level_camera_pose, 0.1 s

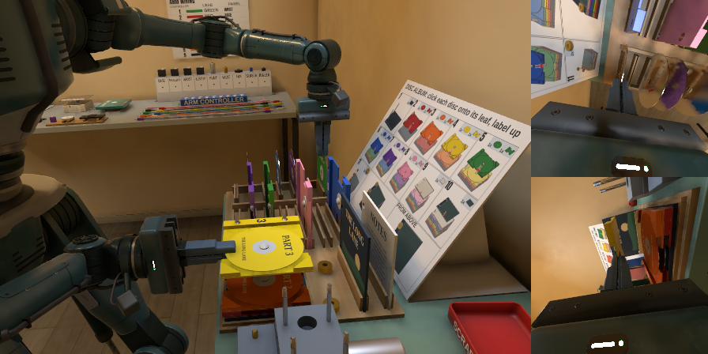R -72 329 503, 100 0 6, 0 100 1, 0. L 116 296 851, 1 100 -1, -100 0 -7, 0. Base. Camera 421, -2 39 92, 100 5 0
R482582376600500506500600501000 L529574463501600499400500493000 B500500500

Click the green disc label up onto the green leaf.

R482583376600499506501600501000 L529574463501600499400501493000
